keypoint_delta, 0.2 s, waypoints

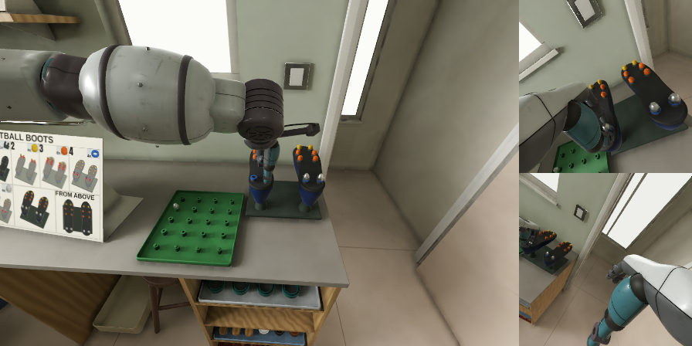R 449 45 202, 0 100 0, 5 0 100, 119, tips 21 -14 152, 30 130 154, 6 130 155. L 21 341 468, 2 100 1, 6 1 -100, 9, tips 21 -37 153, 23 -79 155, 9 -54 93. Base. Head 3 36. Camera 515, 0 59 81, 100 0 0

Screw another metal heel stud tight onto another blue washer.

R501500500499501501499500501t500500500i500500500 L504500499509501501477500500t499500500i500500500m500500500 B500500500
